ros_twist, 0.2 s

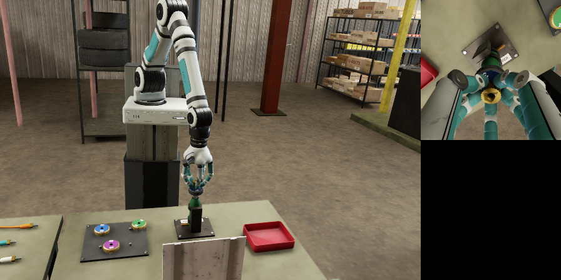R 472 202 202, 0 0 -100, -99 -14 0, 22, tips 0 -19 147, 19 -6 146, 11 15 147, -12 16 147, -18 -6 146. Base. Camera 1567 128 786, -93 10 -35, 8 99 6

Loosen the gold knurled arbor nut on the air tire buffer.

twist: {linear: {x: -0.002, y: -0.001, z: -0.002}, angular: {x: 0.02, y: -0.03, z: -0.20}}
gripper: {position: 0.023}
thumb: {thumb_x: 0.000, thumb_y: -0.013, thumb_z: 0.003}
index: {index_x: 0.017, index_y: -0.003, index_z: 0.004}
middle: {middle_x: 0.009, middle_y: 0.013, middle_z: 0.004}
ring: {ring_x: -0.008, ring_y: 0.012, ring_z: 0.005}
little: {little_x: -0.013, little_y: -0.005, little_z: 0.005}
cmd_vel: {linear: {x: 0.000, y: 0.000}, angular: {z: 0.00}}
